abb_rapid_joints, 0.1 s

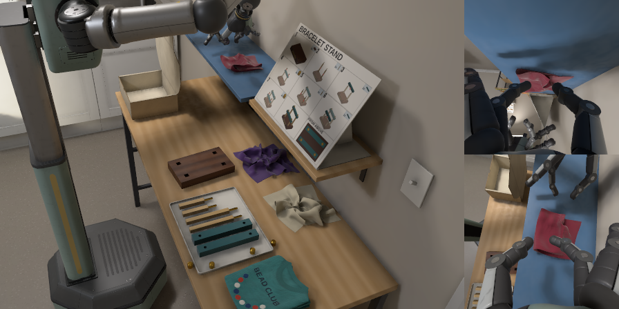R joints 100 29 -93 82 -63 27 138, 619 -18 460, 1 55 -83, 97 19 14, 26, tips 0 -23 145, 23 102 129, 0 21 147, -23 101 130. L joints 96 34 -105 65 -53 43 -47, 675 135 387, 0 -67 -75, 100 0 0, 35, tips 0 27 145, 23 -100 131, 0 -25 147, -23 -100 131. Torso joints 933. Base. Camera -4 -1436 1113, 33 72 -61, 92 -39 3
T_ROB_R: MoveAbsJ [100.5,28.8,-93.3,81.7,-63.2,26.8,138.3], vmax, fine, tool0;
T_ROB_R: g_MoveTo 25.9;
T_ROB_R: Set_thumb [0.0,-22.9,144.6];
T_ROB_R: Set_index [23.0,102.2,129.2];
T_ROB_R: Set_middle [0.0,20.7,146.5];
T_ROB_R: Set_ring [-23.0,101.4,130.4];
T_ROB_L: MoveAbsJ [95.6,34.4,-105.3,64.8,-53.0,43.3,-46.5], vmax, fine, tool0;
T_ROB_L: g_MoveTo 34.7;
T_ROB_L: Set_thumb [0.0,27.2,144.7];
T_ROB_L: Set_index [23.0,-100.3,131.2];
T_ROB_L: Set_middle [0.0,-25.2,146.6];
T_ROB_L: Set_ring [-23.0,-100.3,131.3];
Set_torso [933.3];
Set_base [0.0,0.0,0.0];

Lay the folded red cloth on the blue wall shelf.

T_ROB_R: MoveAbsJ [99.1,24.1,-94.5,72.9,-61.1,29.5,141.9], vmax, fine, tool0;
T_ROB_R: Set_thumb [0.0,-22.5,144.2];
T_ROB_R: Set_index [23.0,102.2,129.8];
T_ROB_R: Set_middle [0.0,20.6,146.7];
T_ROB_R: Set_ring [-23.0,103.3,129.1];
T_ROB_L: g_MoveTo 34.8;
T_ROB_L: Set_thumb [0.0,27.4,144.7];
T_ROB_L: Set_index [23.0,-102.3,129.0];
T_ROB_L: Set_middle [0.0,-25.6,146.6];
T_ROB_L: Set_ring [-23.0,-102.4,128.9];
Set_base [0.0,0.1,0.0];
